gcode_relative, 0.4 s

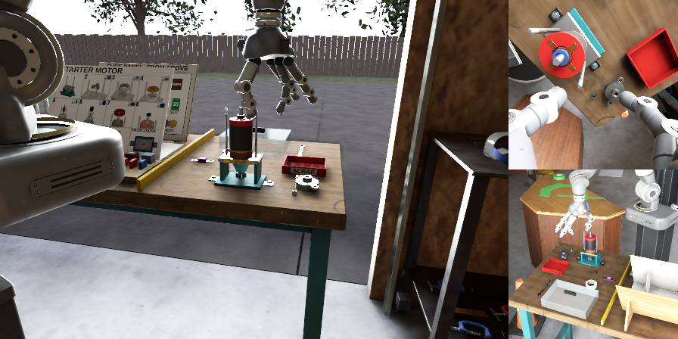R 532 -118 196, 1 -1 -100, 94 -33 1, 67, tips 0 -46 176, 30 125 157, 0 44 177, -30 125 157. Base. Camera -167 -529 329, 79 50 -34, 54 -84 1

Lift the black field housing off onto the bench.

G91 G1 X-19.8 Y49.8 Z-17.9 A-0.1 B0.2 C17.3 S67.7
